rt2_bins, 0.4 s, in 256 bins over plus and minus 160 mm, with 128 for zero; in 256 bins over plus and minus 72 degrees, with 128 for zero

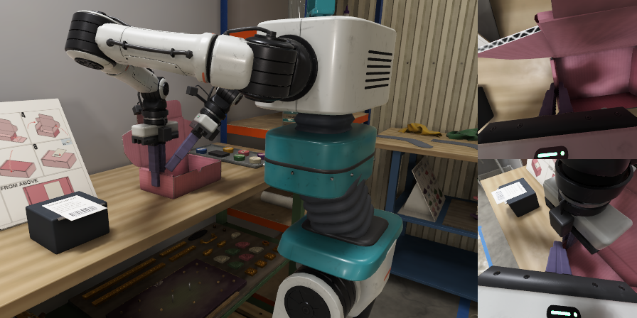R 425 113 93, 36 54 -76, 76 -64 -10, 0. L 470 121 40, 0 1 -100, 4 -100 -1, 8. Base. Camera -267 742 361, 57 -78 -26, -80 -59 1

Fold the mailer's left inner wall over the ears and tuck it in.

0 130 127 114 128 128 129 255 128 128 128 128 128 128 240 128 128 128
